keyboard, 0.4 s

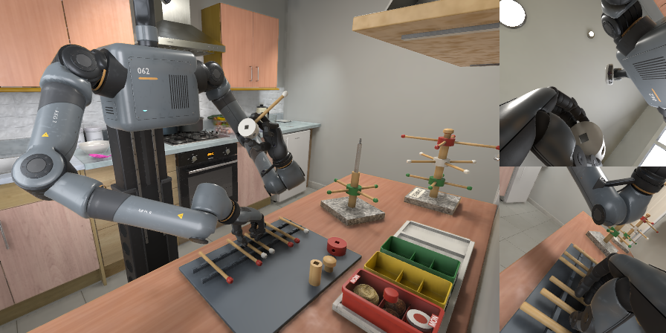R 0 424 650, 15 98 12, 75 -19 63, 20, tips 17 28 124, 25 65 124, 6 65 125, -13 40 67. L 2 114 741, -71 -41 -58, -8 86 -50, 46, tips 17 -11 124, 26 -74 124, 6 -73 125, -14 -43 56. Base. Camera 474, 0 30 95, 100 0 0

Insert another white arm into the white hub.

R> f7 x14 thumb 0 3 0 middle 0 -1 0 ring 0 1 0 L> x15
